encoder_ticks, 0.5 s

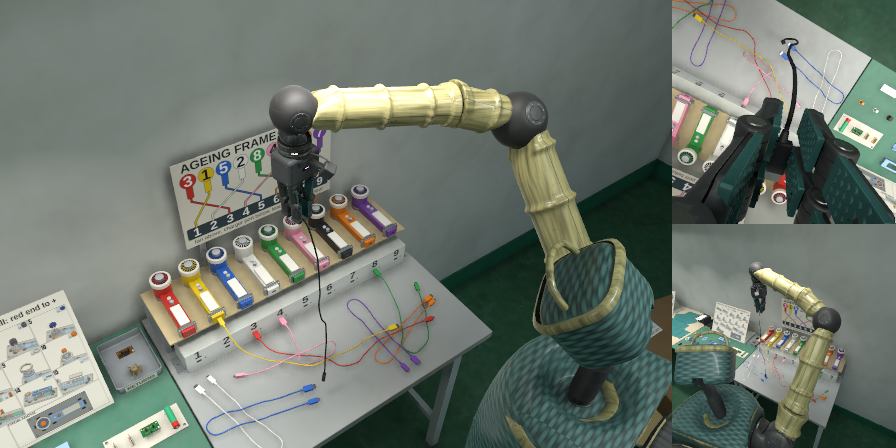R joints 137 15 77 80 135 99 -117, 659 90 654, 0 0 -100, 0 100 0, 15. Torso joints 668. Camera -10 711 1464, 49 -54 -68, -73 -69 2
3609,2215,2924,2955,3579,3171,722,15,668

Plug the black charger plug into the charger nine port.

3659,2195,2940,2850,3609,3269,745,0,668
